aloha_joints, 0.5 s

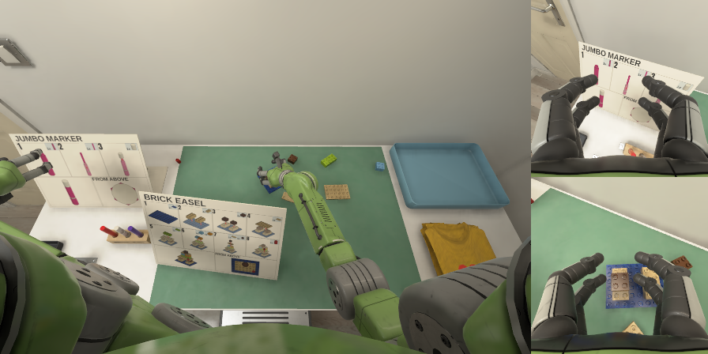R joints -15 -20 54 44 31 -38 71, 588 -12 82, 64 37 -67, 50 -87 0, 42, tips 18 -29 147, 18 29 147, -18 29 147, -18 -29 147. L joints 65 -27 88 49 62 -83 68, 435 621 356, 77 28 -57, 34 -94 0, 62, tips 18 39 147, 18 -39 147, -18 -39 147, -18 39 147. Torso joints 805. Base. Head 0 60. Camera 99 2 873, 50 0 -87, 0 -100 0
[1.143, -0.468, 1.533, 0.862, 1.089, -1.452, 1.194, 0.49, 0.018, 0.039, 0.147, 0.018, -0.039, 0.147, -0.018, -0.039, 0.147, -0.018, 0.039, 0.147, -0.258, -0.345, 0.936, 0.765, 0.547, -0.659, 1.238, 0.34, 0.018, -0.029, 0.147, 0.018, 0.029, 0.147, -0.018, 0.029, 0.147, -0.018, -0.029, 0.147, 0.805, 0.000, 0.000, 0.000, 0.001, 1.047]

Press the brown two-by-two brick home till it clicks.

[1.143, -0.468, 1.533, 0.861, 1.089, -1.452, 1.194, 0.49, 0.018, 0.040, 0.147, 0.018, -0.039, 0.147, -0.018, -0.039, 0.147, -0.018, 0.039, 0.147, -0.181, -0.293, 0.893, 0.750, 0.647, -0.689, 1.117, 0.34, 0.018, -0.029, 0.146, 0.018, 0.029, 0.146, -0.018, 0.029, 0.147, -0.018, -0.029, 0.146, 0.805, 0.000, 0.000, 0.000, 0.002, 1.047]
